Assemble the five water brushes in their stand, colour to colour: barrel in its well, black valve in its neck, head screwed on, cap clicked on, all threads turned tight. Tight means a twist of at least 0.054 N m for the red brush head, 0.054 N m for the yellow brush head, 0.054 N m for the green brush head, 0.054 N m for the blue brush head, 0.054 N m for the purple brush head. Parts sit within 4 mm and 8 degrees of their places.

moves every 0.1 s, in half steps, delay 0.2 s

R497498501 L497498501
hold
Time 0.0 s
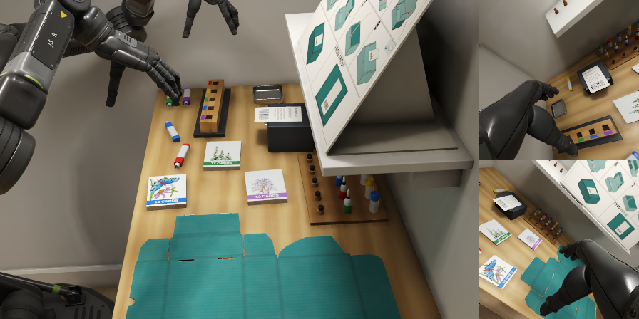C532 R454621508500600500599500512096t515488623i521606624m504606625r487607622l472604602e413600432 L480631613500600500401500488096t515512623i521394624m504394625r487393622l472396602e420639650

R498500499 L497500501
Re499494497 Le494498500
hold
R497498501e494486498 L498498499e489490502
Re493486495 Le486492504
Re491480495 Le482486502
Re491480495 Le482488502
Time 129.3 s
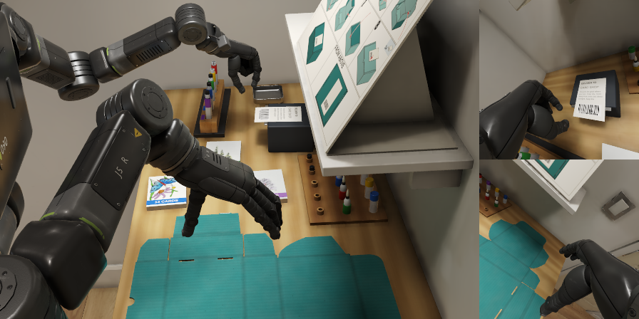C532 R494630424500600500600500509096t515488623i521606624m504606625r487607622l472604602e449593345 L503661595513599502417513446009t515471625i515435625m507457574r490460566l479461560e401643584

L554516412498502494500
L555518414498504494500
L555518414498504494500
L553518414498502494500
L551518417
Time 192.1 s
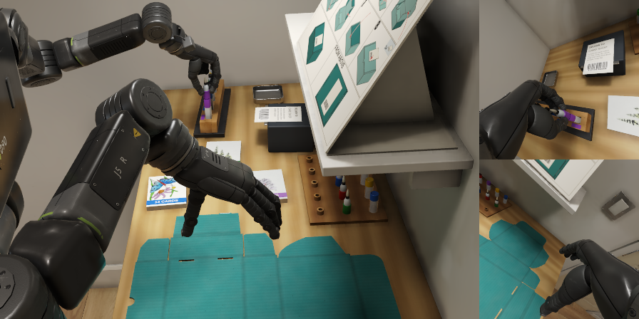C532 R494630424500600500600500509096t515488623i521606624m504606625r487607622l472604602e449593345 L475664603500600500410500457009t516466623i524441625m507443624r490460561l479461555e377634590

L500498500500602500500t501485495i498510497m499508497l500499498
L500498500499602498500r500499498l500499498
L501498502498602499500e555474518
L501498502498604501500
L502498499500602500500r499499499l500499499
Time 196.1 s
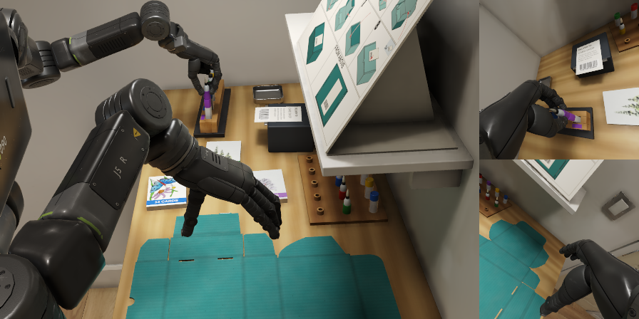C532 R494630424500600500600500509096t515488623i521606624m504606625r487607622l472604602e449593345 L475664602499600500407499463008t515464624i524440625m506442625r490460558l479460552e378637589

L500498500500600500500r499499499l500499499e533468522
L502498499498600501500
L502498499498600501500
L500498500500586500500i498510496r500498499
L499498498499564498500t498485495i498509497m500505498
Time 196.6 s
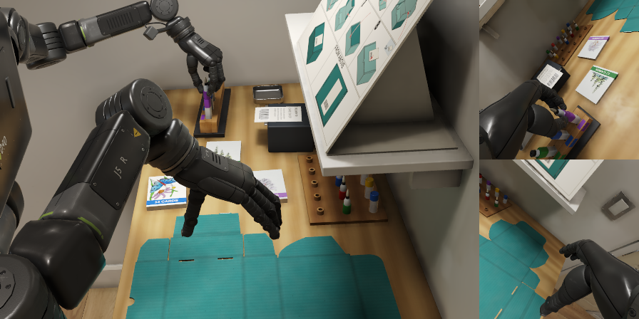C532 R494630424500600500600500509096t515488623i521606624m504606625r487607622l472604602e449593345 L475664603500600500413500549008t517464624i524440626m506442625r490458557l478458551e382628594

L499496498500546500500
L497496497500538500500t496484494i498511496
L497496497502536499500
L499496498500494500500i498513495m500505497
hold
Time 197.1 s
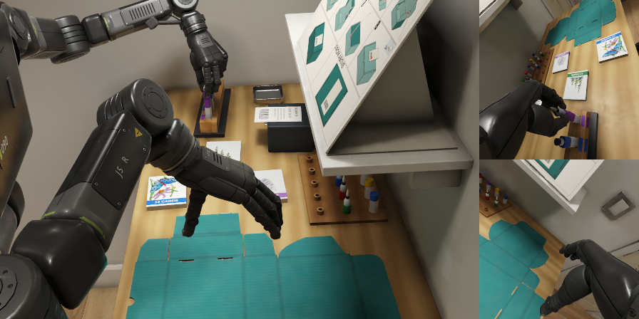C532 R494631424500600500600500509096t515488623i521606624m504606625r487607622l472604602e449593345 L476664603501600500448501585007t518464624i524439626m506444625r490457556l478458551e396625595

L498496499t495483494i498512496m500504498
hold
hold
L499496498500512500500
L499496498500522500500
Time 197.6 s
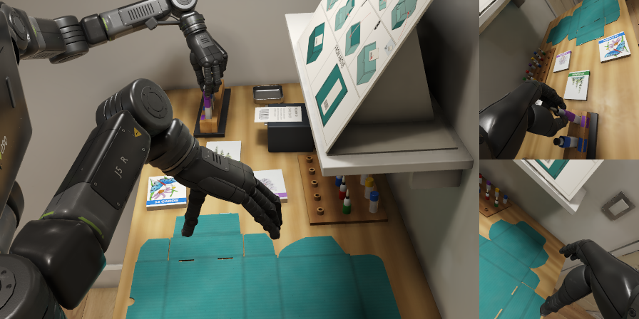C532 R494630424500600500600500509096t515488623i521606624m504606625r487607622l472604602e449593345 L476664603500600499443501582007t517464624i524439626m506443625r490457556l478458551e395625595

L499496498500528500500
L499496498502528499500
L499496496502520499500
L497496497t495484493i498513495
hold
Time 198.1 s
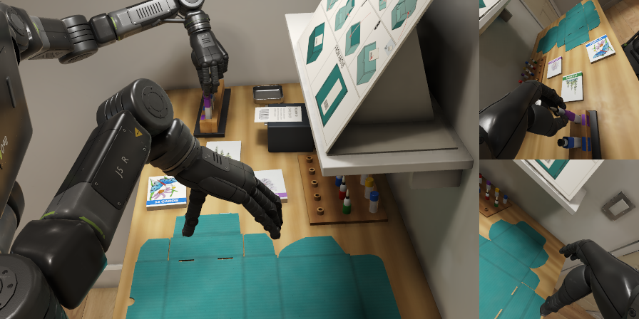C532 R494631425500600500600500509096t515488623i521606624m504606625r487607622l472604602e449593345 L476664603501600500459501591007t517463624i524438626m506444624r490457556l478458551e400625595

hold
L497496497501484502500t497492497i499507498m500502499
L497496497501468502500t502500500i500500501m500499500
L498496499500456500500i500500501m500499501
L498498499500450500500i500501500
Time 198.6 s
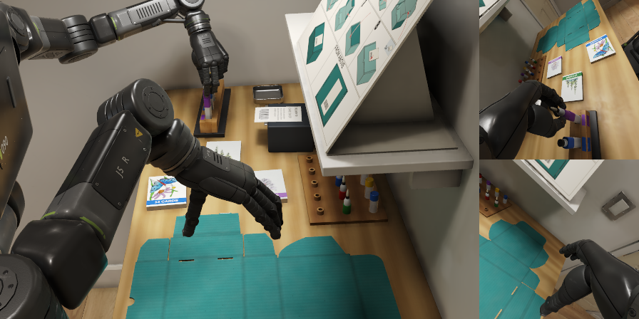C532 R494631424500600500600500509096t515488623i521606624m504606625r487607622l472604602e449593345 L476664603500600500454500589006t512463623i524438626m506445624r490457556l478458551e400625595

L498498499500452500500t502499500m500501500
L499498498499460498500t501499500i500501499m500500499
L501498498499476498500t502506500i499495499m500494500
Lt501511500i500490499m500487500r500500503l500501501
Lt500512500i499490499m500487501r500502506l501502505
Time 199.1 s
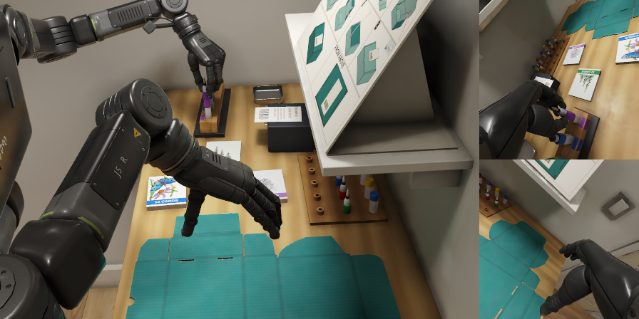C532 R494630424500600500600500509096t515488623i521606624m504606625r487607622l472604602e449593345 L475664603500600499423501564012t516466624i524436626m506442624r490457556l478458551e387625596

Lt499506500i500497500m500493501r500504505l500502504
Lt499501500i500502500r500502505
Lr500499503l501501503
Li500502500r500499503l501501503
Lr500500502
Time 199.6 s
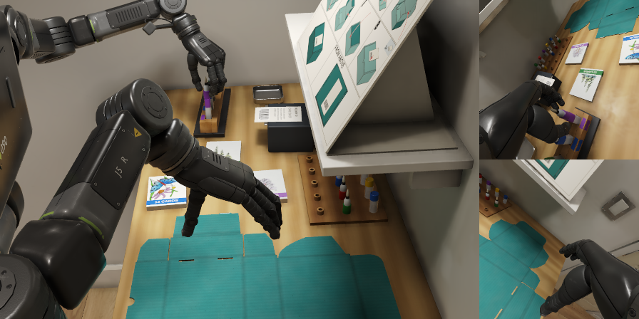C532 R494630424500600500600500509096t515488623i521606624m504606625r487607622l472604602e449593345 L475664603501600499423501564030t516476624i524430625m506431626r490460562l478461555e387625596

Ll500500502
Lr500501501
L499496498
L497486490502498501500r500500501
L494470479505496503500
L493464454509490502500
L493476423513482501500
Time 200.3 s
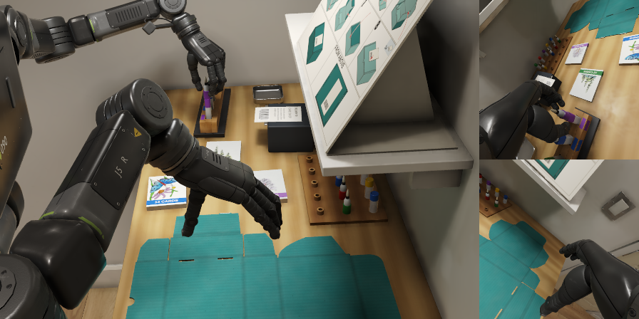C532 R494630424500600500600500509096t515488623i521606624m504606625r487607622l472604602e449593345 L475663603500600500423500563029t515475624i524431625m506431626r490460566l479461559e387624596

L501492400515476500500
L516502396510474497500
L537506402504474493500
L557506413499474488500
L573504427494476485500t500501500i500499500m500499500
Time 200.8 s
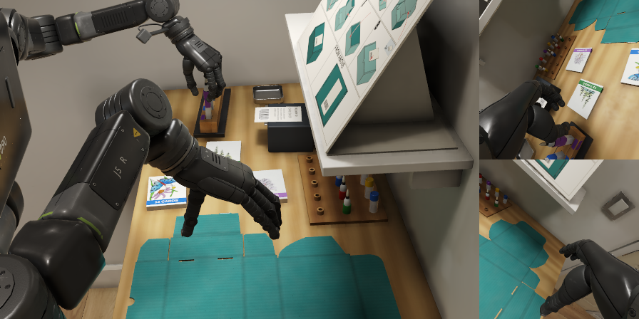C532 R494630424500600500600500509096t515488623i521606624m504606625r487607622l472604602e449593345 L475659584499600510413494550029t515475624i524431625m506431626r490460566l479461559e381623596

L582504435489478484500
L586506443488476487500
L586508445489474489500
L586512445490472493500
L588516442488470495500
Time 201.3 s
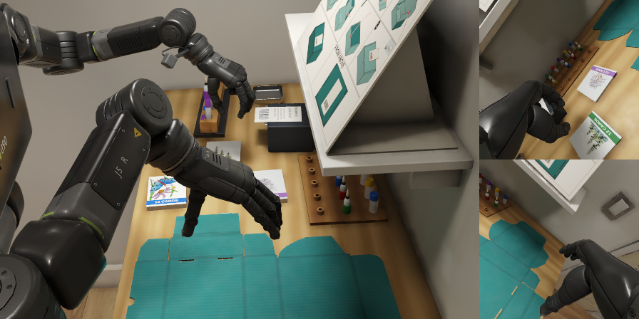C532 R494630424500600500600500509096t515488623i521606624m504606625r487607622l472604602e449593345 L494661565508600505405506529031t515476624i524430625m506430626r490460566l479461559e395633591

L588520444489468497500
L585522447491468496500
L585522447492470494500t500501500i500499500m500499500
L586522451495474489500
L584522453498478484500
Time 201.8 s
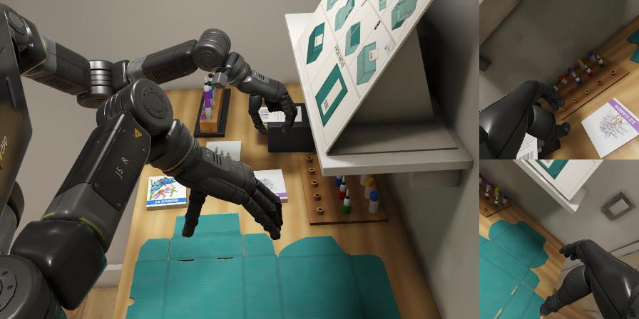C532 R494631424500600500600500509096t515488623i521606624m504606625r487607622l472604602e449593345 L517666550512599498401512502031t515476624i524430625m506430626r490460566l479461559e417646575

L580522459499482482500
L573520463501486481500
L561518472501490483500
L549518482503492487500
L539518491502494491500
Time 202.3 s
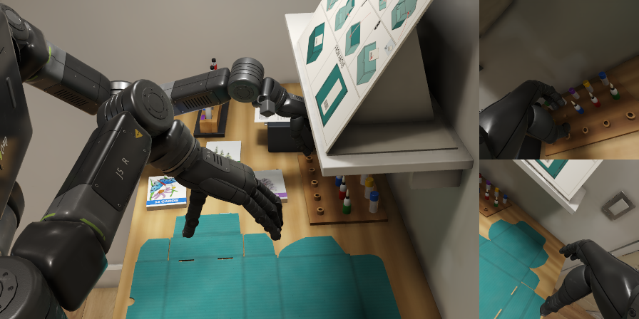C532 R494631424500600500600500509096t515488623i521606624m504606625r487607622l472604602e449593345 L541671537526597499405526483033t515477624i524429625m506429626r490460566l479461559e433652554

L524512495502498493500
hold
hold
hold
hold
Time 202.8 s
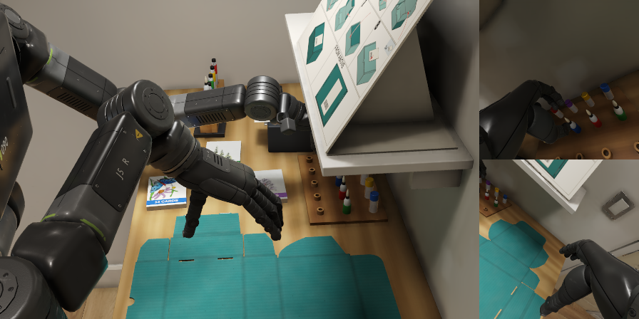C532 R494631424500600500600500509096t515488623i521606624m504606625r487607622l472604602e449593345 L549675535532595501407532480033t515477624i524429625m506429626r490460566l479461559e436652550

hold
hold
L499498502
L497498503
L497498503
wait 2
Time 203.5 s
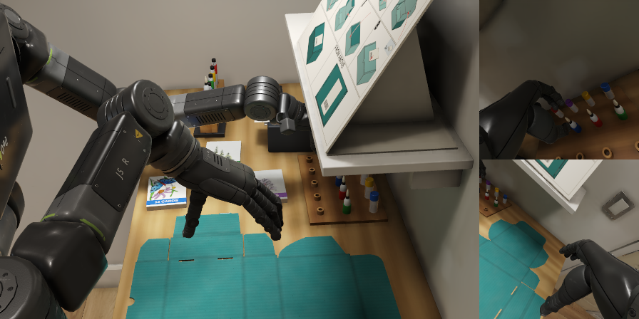C532 R494631424500600500600500509096t515488623i521606624m504606625r487607622l472604602e449593345 L549675536532595501407532480033t515477624i524429625m506429626r490460566l479461559e436652550

L501516502499500513500
L504534501497500526500
L506542500499500532500
L506542500499500532500
L504540501500500529500
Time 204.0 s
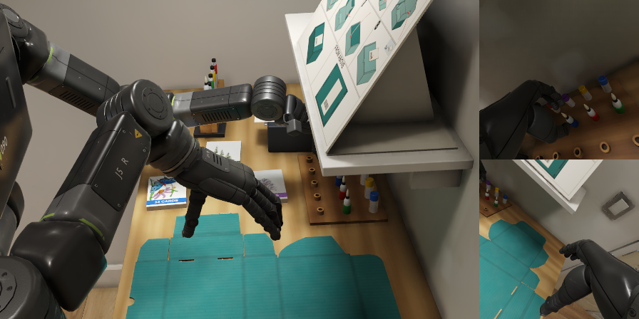C532 R494631424500600500600500509096t515488623i521606624m504606625r487607622l472604602e449593345 L549680536521598500404520480033t515477624i524429625m506429626r490460566l479461559e439650549

L502536499499500525500
L498520501500500516500
hold
L498498501
Lt500497500i500503500m500504500
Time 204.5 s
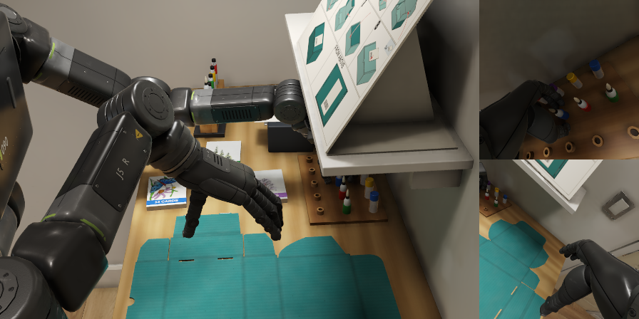C532 R494631424500600500600500509096t515488623i521606624m504606625r487607622l472604602e449593345 L549689536499600500402499480033t515477624i524429625m506429626r490460566l479461559e448643543

Lt500492500i500508500m500509500
Lt500488500i500512500m500512500
Lt500496500i500502500m500502499r500500499
Li500502500m500502499r500501500
Lt500497500i500503500m500503500r500501500
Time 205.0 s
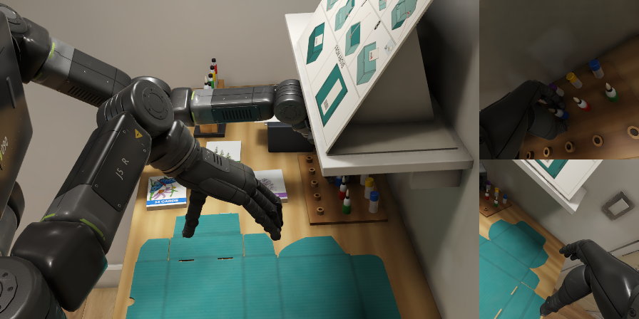C532 R494631424500600500600500509096t515488623i521606624m504606625r487607622l472604602e449593345 L550689536500600500402500480015t515468624i524438626m506439626r490460566l479461559e448643543

Lt500496499i500504499m500504499r499500500
Lt500499500i500502500m500501500r500499500
Lt500499500i500501500m500501500
Lt500494498i499503499m500503499r500500499l500499499
Lr500500497l501499498
